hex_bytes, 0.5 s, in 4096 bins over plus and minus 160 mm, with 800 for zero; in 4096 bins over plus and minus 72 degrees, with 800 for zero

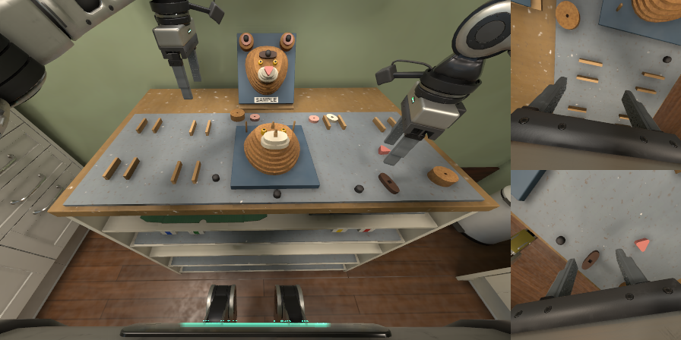R 301 257 277, 0 100 0, 45 0 89, 63. L -160 191 443, 0 100 0, 0 0 -100, 90. Base. Head 0 50. Camera 351, 0 77 64, 100 0 0

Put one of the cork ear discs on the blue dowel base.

1EDA4993A7FE8079896E68008008008008008002F6800800800800800
